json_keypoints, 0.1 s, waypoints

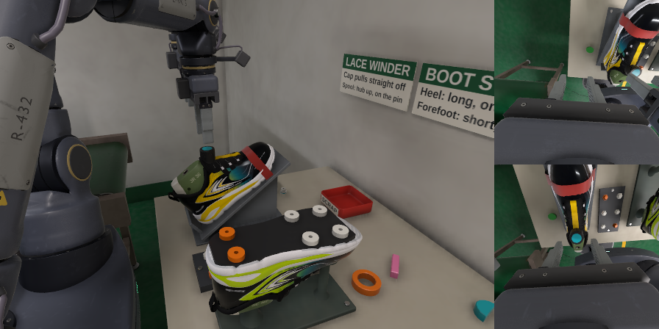R 354 203 1047, 0 0 -100, 0 -100 0, 55. L 353 364 1084, 0 0 -100, 1 -100 0, 40. Base. Camera 253 -379 1247, 29 86 -43, 95 -32 -2
{"right": {"points": [353.8, 203.8, 1167.1, 353.9, 240.8, 1046.9, 354.2, 165.9, 1047.2]}, "left": {"points": [353.4, 364.2, 1204.3, 353.7, 334.0, 1084.4, 353.3, 394.1, 1084.3]}, "base": [0.0, 0.0, 0.000]}

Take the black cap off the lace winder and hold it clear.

{"right": {"points": [355.5, 202.9, 1138.6, 355.4, 235.9, 1018.6, 355.4, 169.9, 1018.6]}, "left": {"points": [353.7, 364.1, 1204.3, 353.6, 334.0, 1084.4, 353.6, 394.2, 1084.3]}, "base": [-0.3, 0.0, 0.000]}
